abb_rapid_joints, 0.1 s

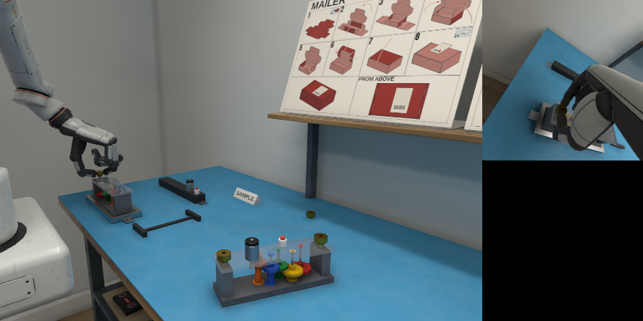R joints -68 27 112 -72 56 106, 395 457 76, 4 0 -100, 98 -18 4, 7, tips 23 46 155, 26 84 157, 9 63 98, -14 59 88, -31 58 79. Torso joints 528. Base. Camera 93 -605 361, 61 76 -23, 78 -62 -1
MoveAbsJ [-67.5,27.2,111.7,-71.6,55.5,106.0], vmax, fine, tool0;
g_MoveTo 6.7;
Set_thumb [22.5,45.9,155.0];
Set_index [26.0,84.4,157.1];
Set_middle [8.8,63.4,98.2];
Set_ring [-14.1,59.3,88.4];
Set_little [-31.0,57.7,79.3];
Set_torso [528.2];
Set_base [0.0,0.0,0.0];

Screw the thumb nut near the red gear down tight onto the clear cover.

MoveAbsJ [-67.6,27.3,111.5,-71.5,55.6,105.8], vmax, fine, tool0;
g_MoveTo 9.8;
Set_thumb [24.5,42.9,154.0];
Set_index [25.0,88.4,156.1];
Set_middle [8.8,63.4,97.7];
Set_ring [-14.1,59.3,88.6];
Set_little [-30.7,57.7,79.3];
Set_base [0.0,-0.1,0.0];
